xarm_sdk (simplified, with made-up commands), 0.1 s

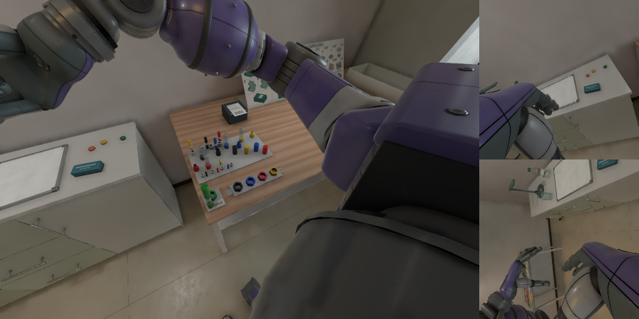R 398 60 519, -35 92 18, 56 36 -74, 72, tips 15 -12 123, 16 105 124, 6 44 75, -10 40 67. L 446 265 445, 0 0 -100, -100 0 0, 96, tips 15 12 123, 21 -106 124, 4 -106 125, -13 -107 122. Base. Head -45 50. Camera 103 -54 578, 45 -45 -77, -71 -71 0
right.set_servo_cartesian([397.8, 60.0, 518.9, -76.4, -40.0, 11.8])
right.set_gripper_position(636)
right.move_thumb(15.1, -12.3, 123.0)
right.move_index(15.5, 105.5, 123.8)
right.move_middle(6.4, 43.6, 74.7)
right.move_ring(-9.8, 40.0, 66.5)
left.set_servo_cartesian([446.5, 264.5, 445.0, -179.9, -0.1, -90.0])
left.set_gripper_position(850)
left.move_thumb(15.1, 12.0, 123.1)
left.move_index(21.1, -105.7, 124.2)
left.move_middle(4.0, -106.2, 125.3)
left.move_ring(-12.5, -106.9, 121.5)
base.move(0.0, 0.0, 0.0)
head.move(-45.0, 50.0)

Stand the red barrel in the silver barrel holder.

right.set_servo_cartesian([427.3, 43.1, 567.9, -51.4, -13.1, -6.0])
right.set_gripper_position(631)
right.move_thumb(14.9, -12.0, 123.1)
right.move_index(15.5, 105.6, 124.0)
right.move_middle(6.5, 43.6, 74.6)
right.move_ring(-9.7, 39.9, 66.1)
left.set_servo_cartesian([446.5, 264.5, 445.2, -179.9, -0.1, -90.0])
base.move(0.0, -0.1, 0.0)
